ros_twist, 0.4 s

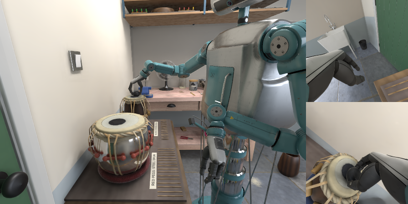R 493 -450 296, 1 0 -100, 98 -21 1, 42, tips 16 18 124, 21 75 125, 5 74 125. L 269 239 140, 34 0 -94, 0 -100 0, 11, tips 15 -29 125, 15 -65 126, 6 -44 74. Base. Camera 482 638 526, -10 -96 -27, -99 11 -3

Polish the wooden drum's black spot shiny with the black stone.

right_twist: {linear: {x: 0.016, y: 0.089, z: 0.000}, angular: {x: 0.00, y: 0.00, z: 0.00}}
right_gripper: {position: 0.026}
right_thumb: {thumb_x: 0.000, thumb_y: 0.000, thumb_z: 0.000}
right_index: {index_x: 0.000, index_y: 0.000, index_z: 0.000}
right_middle: {middle_x: 0.000, middle_y: 0.000, middle_z: 0.000}
left_twist: {linear: {x: 0.000, y: 0.000, z: 0.000}, angular: {x: 0.00, y: 0.00, z: 0.00}}
left_gripper: {position: 0.010}
left_thumb: {thumb_x: 0.000, thumb_y: 0.000, thumb_z: 0.000}
left_index: {index_x: 0.000, index_y: 0.000, index_z: 0.000}
left_middle: {middle_x: 0.000, middle_y: 0.000, middle_z: 0.000}
cmd_vel: {linear: {x: 0.000, y: 0.000}, angular: {z: 0.000}}
